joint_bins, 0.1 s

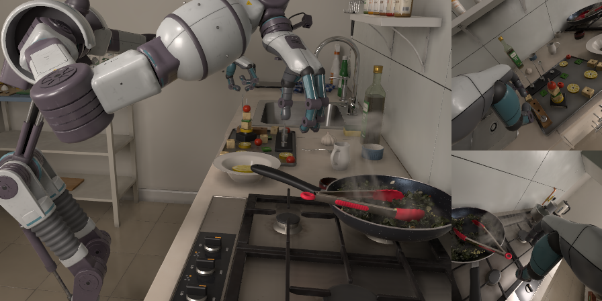R joints 75 74 -31 102 43 -115 80, 627 -655 269, -3 -1 -100, 25 -97 1, 76, tips 21 10 153, 30 106 155, 5 106 155. L joints 91 61 -66 121 65 -62 33, 670 166 166, 6 -10 -99, -87 48 -10, 6, tips 24 -39 133, 26 -78 135, 9 -54 93. Torso joints 489. Base. Camera 356 -1470 480, 14 94 -32, 99 -15 0

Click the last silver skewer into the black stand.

128 128 128 128 128 128 128 164 128 128 128 128 128 128 128 128 128 128 128 128 128 128 128 128 14 128 128 128 128 128 128 128 128 128 128 128 128 128
